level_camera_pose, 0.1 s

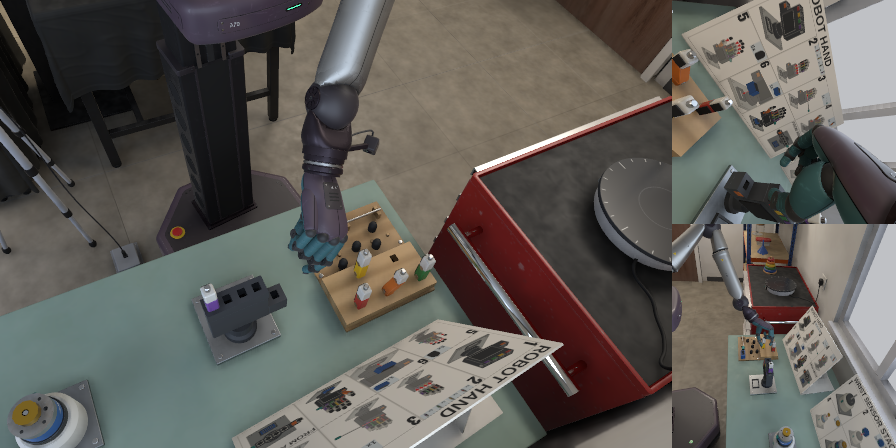R 18 656 356, -46 84 -28, 48 -4 -88, 18, tips 15 24 124, 15 70 125, 7 44 70, -10 41 63, -21 39 59. Base. Camera 839, 9 84 54, 99 -11 0
R504664339454584472548496412018t500500500i500500500m500500500r500500500l500500500 B500500500

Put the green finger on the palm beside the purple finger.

R519667344455585473547497412018m500500501r500500502
